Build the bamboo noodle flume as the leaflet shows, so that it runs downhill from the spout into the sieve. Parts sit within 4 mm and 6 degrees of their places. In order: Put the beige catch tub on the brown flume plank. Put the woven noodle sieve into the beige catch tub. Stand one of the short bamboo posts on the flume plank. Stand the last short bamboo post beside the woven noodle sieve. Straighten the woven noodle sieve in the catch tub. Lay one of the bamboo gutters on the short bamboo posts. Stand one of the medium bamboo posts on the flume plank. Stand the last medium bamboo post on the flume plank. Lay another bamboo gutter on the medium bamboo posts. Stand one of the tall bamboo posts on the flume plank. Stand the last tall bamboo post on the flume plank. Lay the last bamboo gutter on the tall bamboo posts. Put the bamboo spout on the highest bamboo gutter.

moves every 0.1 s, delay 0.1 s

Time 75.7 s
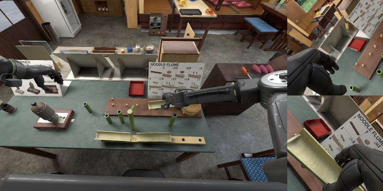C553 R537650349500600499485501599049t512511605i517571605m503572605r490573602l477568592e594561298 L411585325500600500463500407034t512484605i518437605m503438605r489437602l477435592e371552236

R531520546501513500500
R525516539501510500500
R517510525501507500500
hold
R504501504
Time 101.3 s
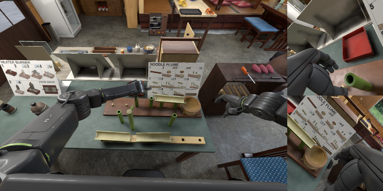C553 R594620320499600500501500600072t513497605i518581606m503582606r489582602l477582589e629554233 L479656366497600497544498410053t512494605i517429606m503428605r489430603l476428592e432586302

L433500481500510499500t500516499i500486500m500483500r500483499l501485494e431491480
L432505478500511499500e434490475
L433507474500511499500i500495499r500493500e437489471
L439509466500512500500e441489466
L446509457500512499500r500498500e445490462
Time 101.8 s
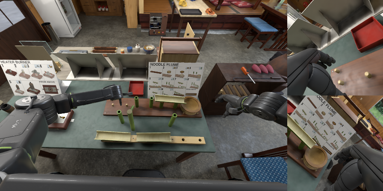C553 R595620320500600500502500600072t513497605i518581606m503582606r489582602l477582589e630554233 L454657358498600498530499405080t512510603i517413605m503412606r489412602l477413586e407583292

L460510447501512499500e451491461
L473510439501512499500
L489510434500512499500
L502509431500512499500
L511508431500511499500
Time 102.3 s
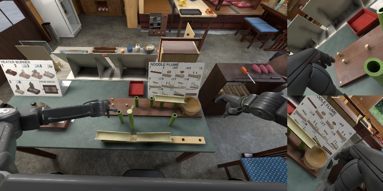C553 R595620320500600500502500600072t513497605i518581606m503582606r489582602l477582589e630554233 L444661335499600500514500401080t512510603i517412605m503412605r489411602l477413586e391581277

L517509432500511499500e488506477
L518512434500510499500e493508481
L518517439500509499500e497511485
L514523451500508499500
L510527464500506499500
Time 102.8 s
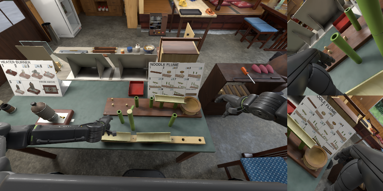C553 R595620320500600500501500600072t513497605i518581606m503582606r489582602l477582589e630554234 L450667311499600500501500400080t512510603i517412605m503411605r489411602l477413586e387585270

L506521479500504499500
hold
hold
hold
hold
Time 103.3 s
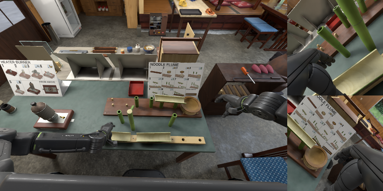C553 R595620320500600500502500600072t513497605i518581606m503582606r489582602l477582589e630554234 L452672306500600500497500400080t512510603i517412605m503411605r489411602l477413586e388588268

L499500499
hold
hold
L499500499
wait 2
L500506498t500491501i500505501m500504500r500506500l500503502
L500512498500499500500i500505501
L500520498i500504500m500504500r500505500l500503502
L500524498t500495500i500499499m500504500r500506500l500504502
